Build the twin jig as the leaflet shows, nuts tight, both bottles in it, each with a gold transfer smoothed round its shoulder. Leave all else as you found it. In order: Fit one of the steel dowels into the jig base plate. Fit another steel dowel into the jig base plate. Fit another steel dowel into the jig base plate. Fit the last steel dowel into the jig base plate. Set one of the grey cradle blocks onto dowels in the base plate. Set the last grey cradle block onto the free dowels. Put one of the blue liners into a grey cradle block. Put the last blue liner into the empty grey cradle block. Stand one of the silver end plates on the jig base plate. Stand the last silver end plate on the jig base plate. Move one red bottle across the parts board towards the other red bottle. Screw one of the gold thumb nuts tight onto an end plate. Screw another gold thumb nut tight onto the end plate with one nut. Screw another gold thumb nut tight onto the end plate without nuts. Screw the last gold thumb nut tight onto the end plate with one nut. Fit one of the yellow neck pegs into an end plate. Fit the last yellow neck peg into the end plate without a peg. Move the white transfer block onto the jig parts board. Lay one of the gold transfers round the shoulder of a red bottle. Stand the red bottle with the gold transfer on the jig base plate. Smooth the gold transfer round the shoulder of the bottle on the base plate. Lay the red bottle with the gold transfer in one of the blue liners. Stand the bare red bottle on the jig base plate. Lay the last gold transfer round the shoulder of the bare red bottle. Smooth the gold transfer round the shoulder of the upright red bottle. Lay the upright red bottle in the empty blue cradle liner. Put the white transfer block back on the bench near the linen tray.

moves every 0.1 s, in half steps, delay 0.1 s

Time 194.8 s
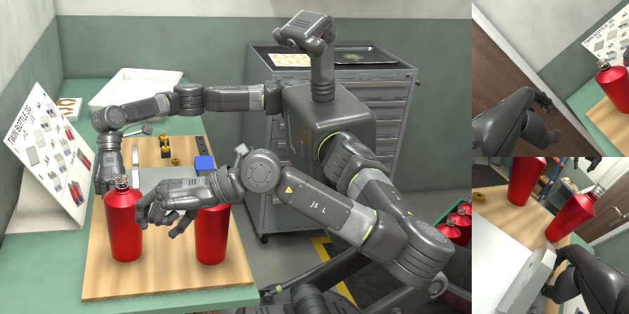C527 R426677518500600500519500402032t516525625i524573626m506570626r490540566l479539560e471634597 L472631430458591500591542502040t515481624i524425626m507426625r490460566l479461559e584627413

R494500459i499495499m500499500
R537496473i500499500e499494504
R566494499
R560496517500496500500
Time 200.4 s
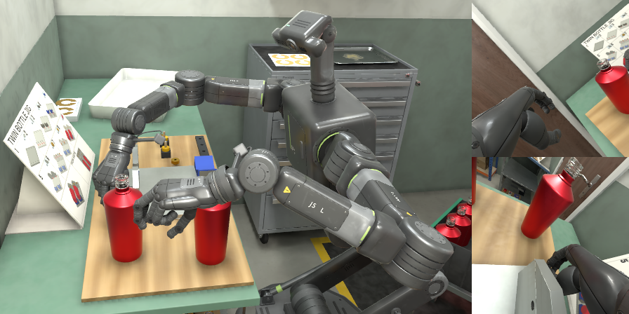C527 R430676516500600499469499405008t516544619i524567625m506568625r490541564l479539558e471627609 L471631430458591500591542502040t515481624i524425626m507426625r490460566l479461559e584627413

R502512507502422501500t500470506i500501500l500500501
R501514509502418501500t500467505r500500501
R500514511503422499500t499465505
R499516515503428499500t499464504
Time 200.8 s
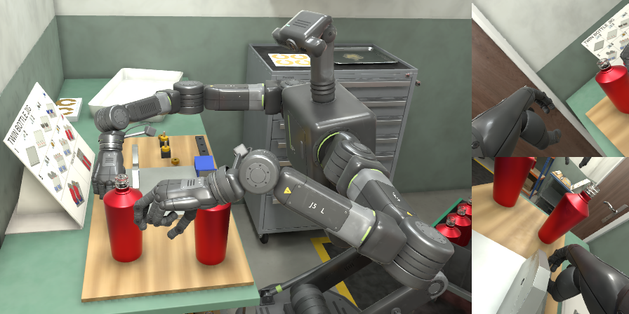C527 R431675515500600499523499403019t517537620i524571625m506570625r490540566l479539559e471633595 L471632430458591500591542502040t515481624i524425626m507426625r490460566l479461559e584627413

R498516516502442501500t499464504
R496516518502468501500t499463503
Rt499463503
R491518520t499462503
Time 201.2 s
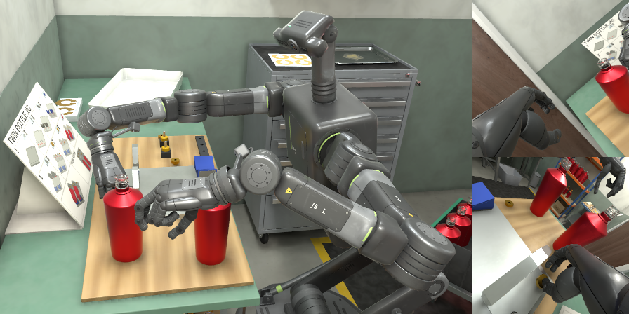C527 R432675514501600499554499416022t516534621i524571625m506570625r490540566l479539559e474632583 L472631430458591500591542502040t515481624i524425626m507426625r490460566l479461559e584627413

Rt499462503
Rt499481504i500495500m500495500
Rt499490503
Rt499492503i500495500m500495500
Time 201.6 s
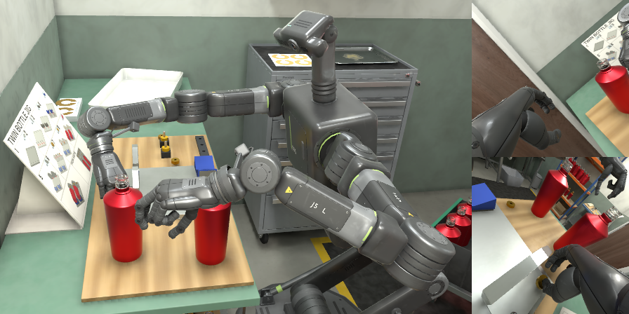C527 R432675514500600499554499416018t516535621i524568625m506568626r490540566l479539559e474632583 L472631430458591500591542502040t515481624i524425626m507426625r490460566l479461559e584627413

Rt499491504i500495500m500495500
Rt499490505i500495500m500495500
Rt499490505i500495500m500494500
Rt499490505i499499500m500494500
